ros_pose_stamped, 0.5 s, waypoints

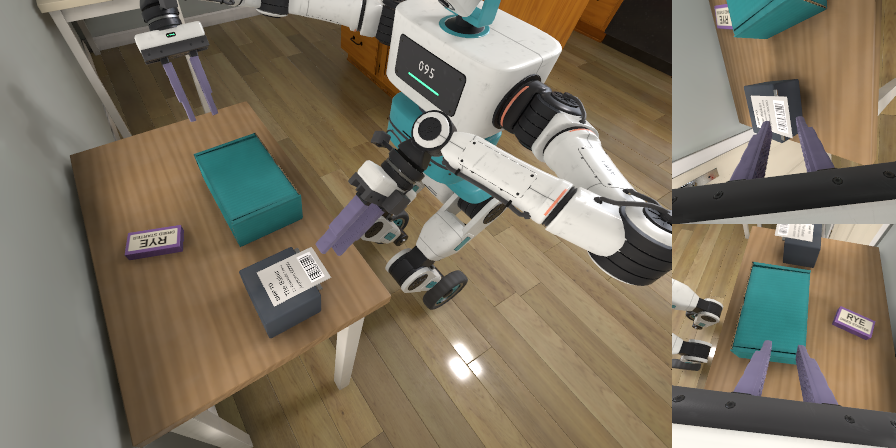R 587 -210 172, 0 58 -82, 100 -1 0, 38. L 503 200 112, 72 -1 -70, -70 1 -72, 38. Base. Camera 688 490 644, -33 -50 -80, -85 53 2
right_pose: {position: {x: 0.5868, y: -0.2105, z: 0.1719}, orientation: {x: -0.679, y: -0.670, z: -0.213, w: 0.214}}
right_gripper: {position: 0.0375}
left_pose: {position: {x: 0.5030, y: 0.2000, z: 0.1120}, orientation: {x: -0.647, y: 0.656, z: -0.277, w: 0.273}}
left_gripper: {position: 0.0378}
base: {forward: 0.0000, left: 0.0000, turn_left: 0.000}

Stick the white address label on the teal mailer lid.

right_pose: {position: {x: 0.5869, y: -0.2103, z: 0.1719}, orientation: {x: -0.679, y: -0.669, z: -0.213, w: 0.214}}
left_pose: {position: {x: 0.5326, y: 0.1987, z: 0.0885}, orientation: {x: -0.647, y: 0.656, z: -0.278, w: 0.273}}
